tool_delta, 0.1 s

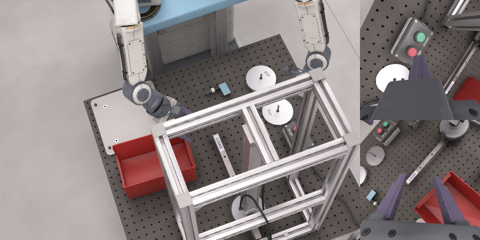R -83 1633 764, 58 80 -14, -53 24 -81, 52. L 249 1733 835, -17 91 -37, -47 -41 -78, 0. Camera 1850, -7 90 44, 100 7 0

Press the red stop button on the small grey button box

R524525561491496495497 L502496515499501499500
